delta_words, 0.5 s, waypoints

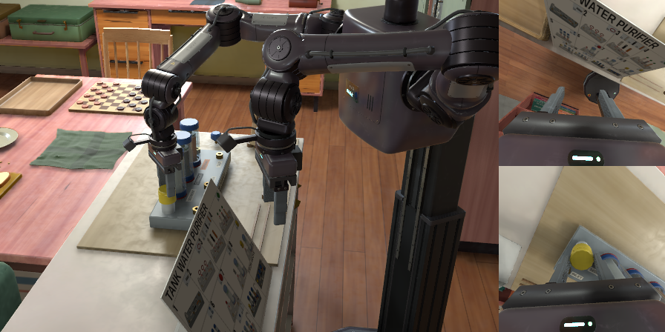R -220 800 1327, 0 100 0, -49 0 87, 46. L 42 583 899, 0 100 0, -21 0 98, 66. Base. Camera 922, 0 49 87, 100 0 0

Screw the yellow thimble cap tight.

R left 1 up 1 cw 2 close 2 L right 0 tipaway 0 B500500500
